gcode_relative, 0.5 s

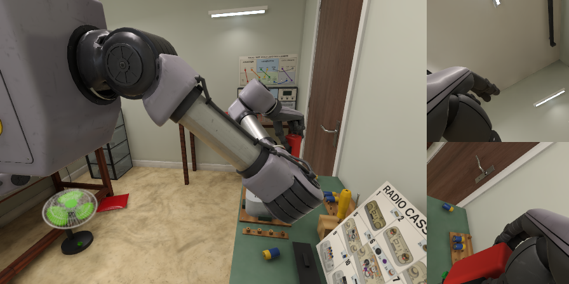R 406 -527 325, -9 -33 -94, 73 -66 16, 36, tips 15 21 124, 23 71 125, 5 72 125, -12 43 56, -28 40 51. L 311 270 381, 98 -14 -16, -17 -4 -98, 96, tips 15 12 123, 26 -105 124, 5 -106 125, -16 -106 122, -40 -102 103. Base. Camera -303 -408 590, 91 20 -35, 19 -98 -4

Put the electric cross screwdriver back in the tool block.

T1 G91 G1 X-12.9 Y-86.8 Z-6.9 A0.1 B0.2 C-15.6 S21.1
